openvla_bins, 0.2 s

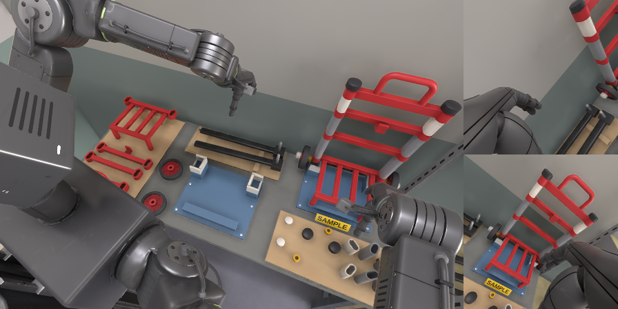R 271 116 503, 0 56 83, 54 -69 48, 81, tips 13 -11 103, 20 89 104, 5 90 105, -8 34 58, -18 33 51. L 27 -139 643, 0 56 83, -54 69 -48, 81, tips 13 10 103, 20 -89 104, 5 -89 105, -8 -34 56, -18 -32 50. Base. Camera 890, 0 -56 -83

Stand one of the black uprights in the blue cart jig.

128 128 128 128 128 128 255 128 128 128 128 128 128 128 128 128 128 128 127 128 128 128 130 132 136 127 127 123 206 128 121 129 128 136 128 128 136 128 128 128 128 128 128 128 128 128 128
